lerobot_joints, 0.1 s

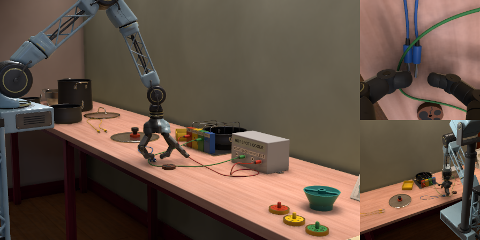R joints 9 44 -10 115 19 22 -10, 615 -175 20, 0 -1 -100, 91 -40 1, 22, tips 0 -24 158, 30 124 157, 0 22 160, -30 125 157. Torso joints 540. Camera -658 -1929 559, 61 77 -17, 78 -62 0
{"j1.pos": 8.9, "j2.pos": 44.1, "j3.pos": -10.2, "j4.pos": 115.5, "j5.pos": 18.7, "j6.pos": 21.6, "j7.pos": -9.9, "grip.pos": 15, "thumb_x.pos": 0.0, "thumb_y.pos": -23.8, "thumb_z.pos": 157.6, "index_x.pos": 30.3, "index_y.pos": 124.4, "index_z.pos": 157.0, "middle_x.pos": 0.0, "middle_y.pos": 21.6, "middle_z.pos": 160.0, "ring_x.pos": -30.3, "ring_y.pos": 124.7, "ring_z.pos": 157.0, "t1.pos": 539.9}

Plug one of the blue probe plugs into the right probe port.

{"j1.pos": 8.6, "j2.pos": 44.8, "j3.pos": -9.9, "j4.pos": 115.4, "j5.pos": 18.9, "j6.pos": 20.8, "j7.pos": -9.7, "grip.pos": 14, "thumb_x.pos": 0.0, "thumb_y.pos": -24.0, "thumb_z.pos": 157.7, "index_x.pos": 30.3, "index_y.pos": 124.5, "index_z.pos": 156.9, "middle_x.pos": 0.0, "middle_y.pos": 22.1, "middle_z.pos": 160.5, "ring_x.pos": -30.3, "ring_y.pos": 124.7, "ring_z.pos": 157.1, "t1.pos": 539.9}
